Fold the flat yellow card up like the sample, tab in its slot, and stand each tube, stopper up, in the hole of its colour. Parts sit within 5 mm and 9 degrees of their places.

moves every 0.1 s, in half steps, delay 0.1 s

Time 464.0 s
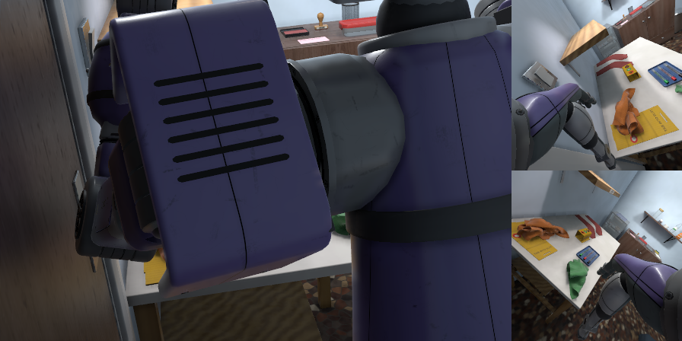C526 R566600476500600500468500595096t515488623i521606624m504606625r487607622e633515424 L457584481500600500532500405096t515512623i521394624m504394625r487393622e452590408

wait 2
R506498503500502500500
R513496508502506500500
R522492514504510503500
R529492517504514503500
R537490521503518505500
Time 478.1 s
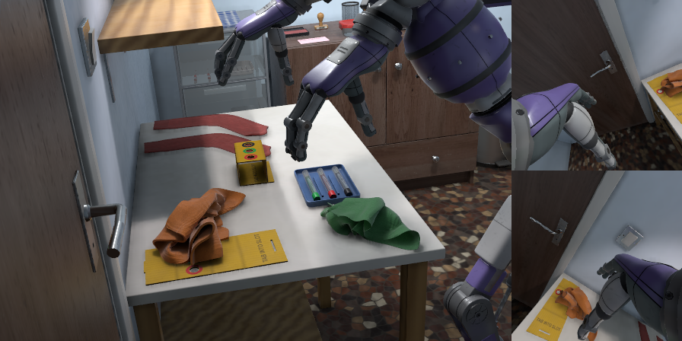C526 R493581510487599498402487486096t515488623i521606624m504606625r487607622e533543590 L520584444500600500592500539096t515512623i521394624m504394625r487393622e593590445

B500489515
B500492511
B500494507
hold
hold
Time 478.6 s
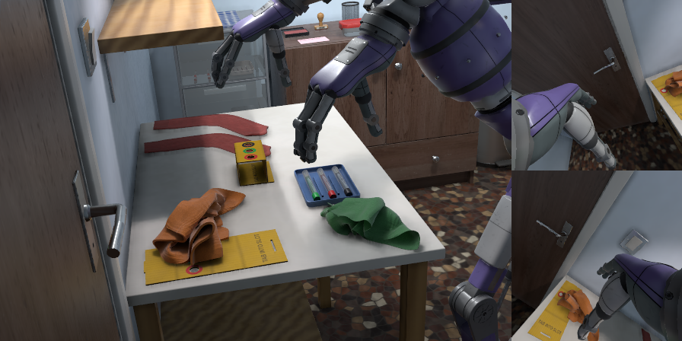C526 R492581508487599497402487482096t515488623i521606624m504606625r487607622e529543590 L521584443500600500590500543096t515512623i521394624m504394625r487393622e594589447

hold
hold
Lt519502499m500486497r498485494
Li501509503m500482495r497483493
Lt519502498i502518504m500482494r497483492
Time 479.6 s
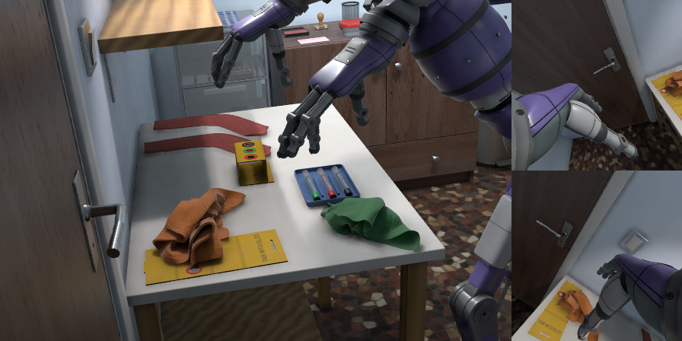C526 R492581509487599498402487483096t515488623i521606624m504606625r487607622e529543590 L521584443500600500590500543096t554514617i525426629m504359611r483359602e594589447

Lt516498493i498517496m500494496
Lt514498494i498517496m500495497r500499499
Lt514498492i498516495m500495496
Lt512498493i498515494m500495496
L500502500t513497491i498510495m500496496
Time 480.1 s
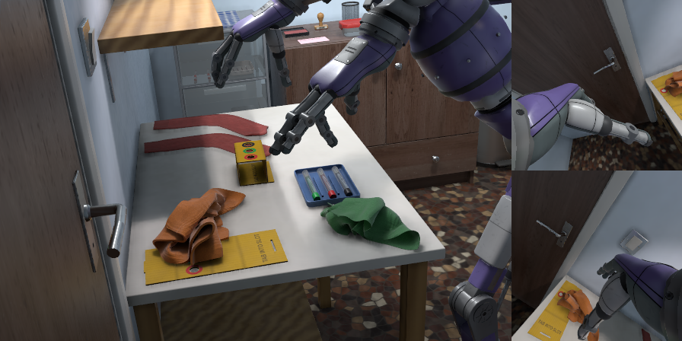C526 R492581509487599498402487483096t515488623i521606624m504606625r487607622e529543590 L521584443500600500590500543095t578510606i522452623m504350605r483355598e594589447

R500510500e497520500 L500510500t512497491i499506496m500497497
R500522500501500499500e493548496 L500522500501500499500t512497491i499504497e496522501
R500536500e489568494 L500534500t510497492i500504497e490536501
R499540499e486576494 L497538500t510496491i500503496e487546498
R499546499500500500500e487582493 L500546500t511495489i500503497e487554498
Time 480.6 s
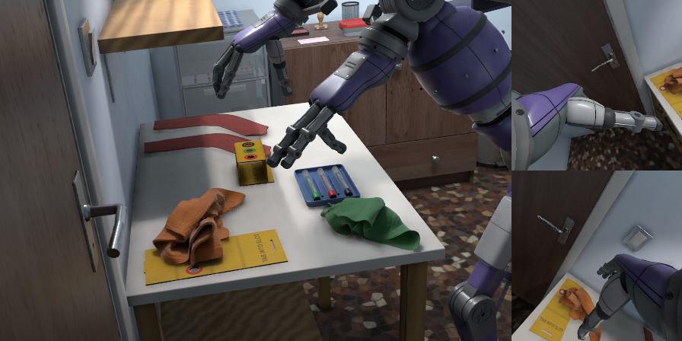C526 R492587508488599498402488483096t515488623i521606624m504606625r487607622e528552589 L521590443501600501590499543088t594506594i520460618m504347602r483355598e594594448

R500550500e489586494 L500550500500500500500t511495487i499502496e490558498
R500550500e490582493 L500550500t510495487i499503496e492556500
R500544500e492572494 L500542500t509494487i499503496e492548497
R500536500e493562493 L500538500t507495489i499503495e493542493
R501536499e493556493 L500534500t507495489i500503495e495538489
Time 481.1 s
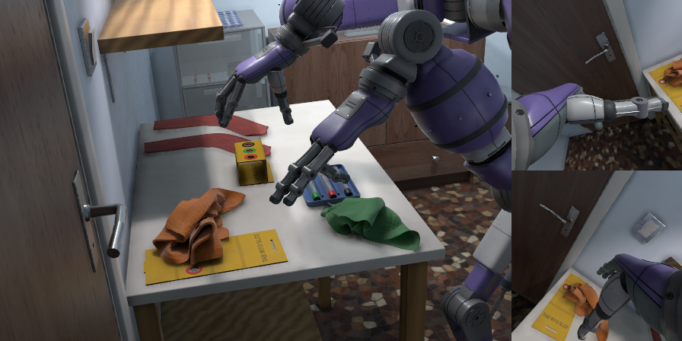C526 R492600509488599498402488483096t515488623i521606624m504606625r487607622e525574587 L521603443501600501590499543078t610498575i519464611m504347602r483355598e591609447

R500538500e495558494 L500536500t506495489i500503495e496538484
R500538500e495560494 L500540500t506495488i500502495e499538482
R501544501e496564493 L500544500t506493486i500502495e502540482
R500538500e496556493 L500538500t505493485i500502495e499536484
R500538500e496556493 L500538500t505492484i500502495e500536486
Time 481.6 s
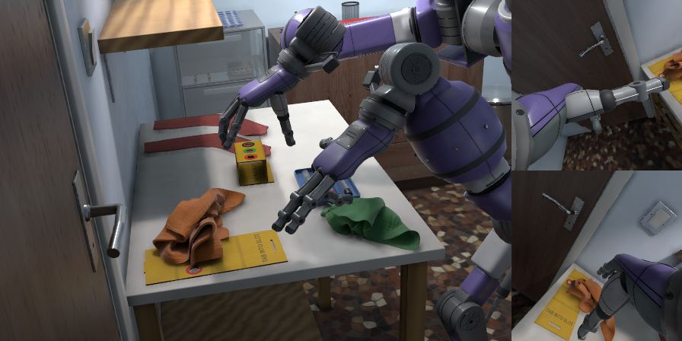C526 R492612509488599498402488483096t515488623i521606624m504606625r487607622e523593585 L521615443501600501590499543065t620488554i519469602m504347602r483355598e591622442

R500540500e497558494 L500540500t503493487i500501495e502538487
R500542500e499558493 L500540500i500501495e502538490
R499538499e499552493 L500536500i500501495e500536492
R500536497e499552493 L500538500i500501495e502536490
R500538500e497552494 L500538500i500500495e502536490
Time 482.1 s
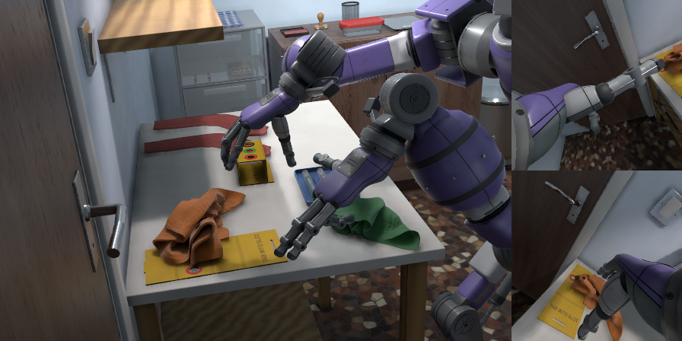C526 R492622508488599498402488483096t515488623i521606624m504606625r487607622e523608583 L521625443501600501590499543057t623481541i519471594m504347602r483355598e591632439

R500536500e497552494 L500536500i500500495e499536490
R500538500e499556493 L500538500499500501500i500500495e499538490
R500540500499500501500e500562492 L501540499i500500495e502540490
R500540500e500564489 L500540500i500499495e500538489
R500536500e498560486 L500534500i500499495e496534487
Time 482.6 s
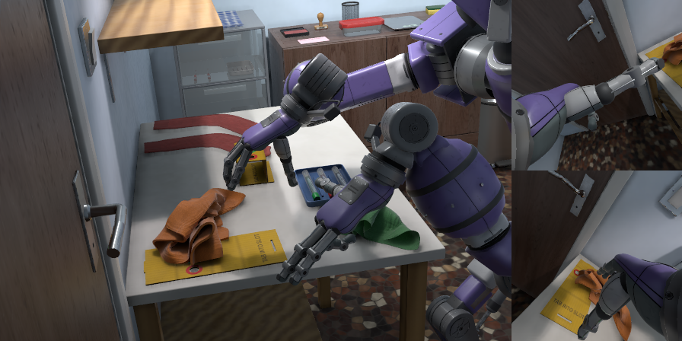C526 R492633508487599497402487483096t515488623i521606624m504606625r487607622e523623581 L521636443500600500590500543057t623481541i519471586m504347602r483355598e591642437

R500526500e496554481 L500524500i500499495e492528488
R500514500e499542482 L500514500i500499495e495518491
Re502522487 Li500499495
Li500498495
Li500498496
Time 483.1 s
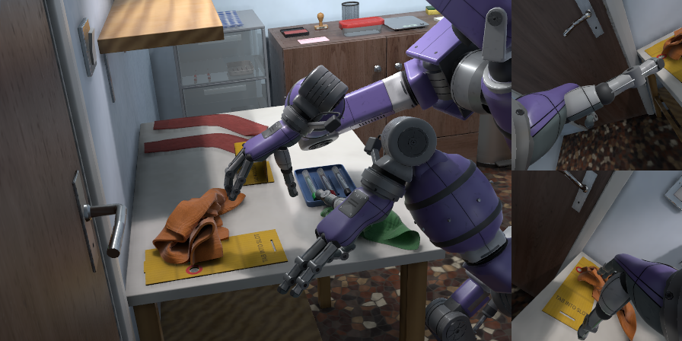C526 R492636508487599497402487483096t515488623i521606624m504606625r487607622e522632578 L521639443500600500590500543058t623481541i519469578m504347602r483355598e590646435

R500502500 L500502500i501498496
Li501498496
Li501498496 E503499
Li500498496 E521492
Li500497496 E551481
Li500497496 E586468
